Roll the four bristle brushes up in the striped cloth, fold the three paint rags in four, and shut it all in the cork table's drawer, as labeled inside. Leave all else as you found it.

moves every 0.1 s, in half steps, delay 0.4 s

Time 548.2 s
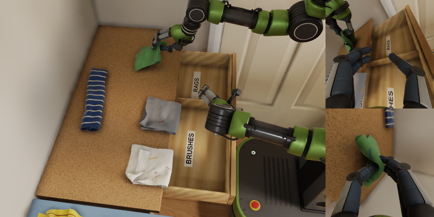C555 R489712470418556511445417508000t500492647i512505648m488507648e610671451 L537722418478541589576564489040t500529645i512472647m488472646e614672338

hold
R502498499
hold
hold
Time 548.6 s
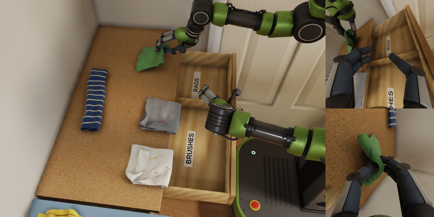C555 R492715469418556511445417508000t500492647i512505648m488507648e614671451 L537722418478541589576564489040t500529645i512472647m488472646e614672338

R506502498
R510506497
R517514496
R523518494
R527520493501500502500
R529522492
R527522493
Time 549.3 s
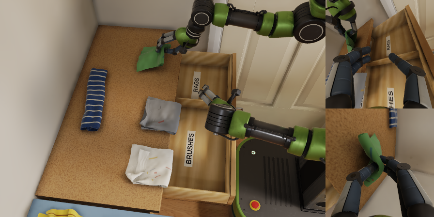C555 R493715469418556511445417508000t500492647i512505648m488507648e614671450 L537722418478541589576564489040t500529645i512472647m488472646e614672338

R527522493500500503500
R529522492
R529522492500500503500
R530520491
